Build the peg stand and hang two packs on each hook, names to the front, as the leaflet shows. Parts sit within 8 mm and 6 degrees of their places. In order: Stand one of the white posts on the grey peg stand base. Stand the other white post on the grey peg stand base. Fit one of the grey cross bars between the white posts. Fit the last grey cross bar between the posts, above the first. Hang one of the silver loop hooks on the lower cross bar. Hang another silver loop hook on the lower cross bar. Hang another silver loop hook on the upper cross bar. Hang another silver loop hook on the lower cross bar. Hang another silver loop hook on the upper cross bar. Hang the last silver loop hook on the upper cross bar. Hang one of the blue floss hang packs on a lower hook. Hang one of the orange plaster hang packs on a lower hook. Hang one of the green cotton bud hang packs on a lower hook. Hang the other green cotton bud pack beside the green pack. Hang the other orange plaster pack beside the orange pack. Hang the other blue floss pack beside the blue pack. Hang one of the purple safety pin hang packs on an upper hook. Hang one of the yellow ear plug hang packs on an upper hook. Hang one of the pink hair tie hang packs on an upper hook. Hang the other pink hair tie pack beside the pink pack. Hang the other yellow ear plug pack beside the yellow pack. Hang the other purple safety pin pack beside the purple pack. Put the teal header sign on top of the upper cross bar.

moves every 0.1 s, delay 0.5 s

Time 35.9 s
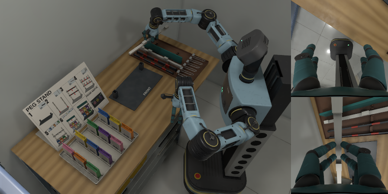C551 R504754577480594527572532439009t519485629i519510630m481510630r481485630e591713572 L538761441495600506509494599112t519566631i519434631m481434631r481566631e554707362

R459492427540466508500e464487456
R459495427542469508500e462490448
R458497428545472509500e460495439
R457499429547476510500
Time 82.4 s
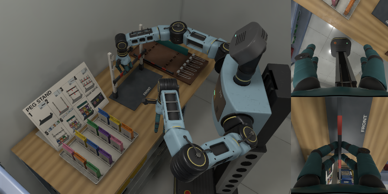C551 R467767519502600501584499446001t519492630i519509630m481509631r481492630e543701523 L516731409495600506508494600112t519566631i519434631m481434631r481566631e532677331

hold
hold
hold
R501505501
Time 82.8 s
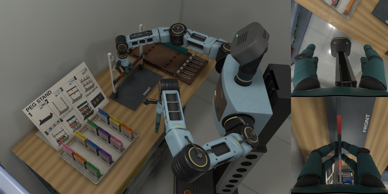C551 R467770519501600500584500446001t519492630i519509630m481509631r481493630e542703522 L517731409495600506508494599112t519566631i519434631m481434631r481566631e532677331

R501497501
R501489501
R501482501
R502476500e500488499
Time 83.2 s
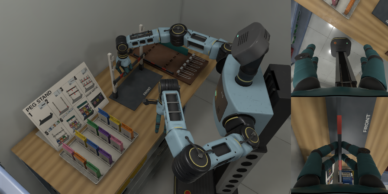C551 R467770519500600501584500446001t518492630i519509630m481509631r481493630e542703522 L517731409495600506508494599112t519566631i519434631m481434631r481566631e532677331

R503475499e500487498
R503481499
hold
hold
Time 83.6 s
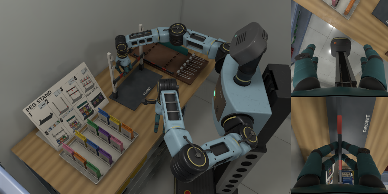C551 R467768519501600501584499446001t518492630i519509630m481510631r481493630e543702523 L516731410495600506508494600112t519566631i519434631m481434631r481566631e532677331

hold
hold
hold
hold
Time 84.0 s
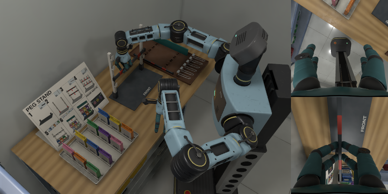C551 R467762519501600502584500446001t518492630i519509630m481510631r481493630e543699523 L517731409495600506508494599112t519566631i519434631m481434631r481566631e532677331

hold
R502499499
hold
hold
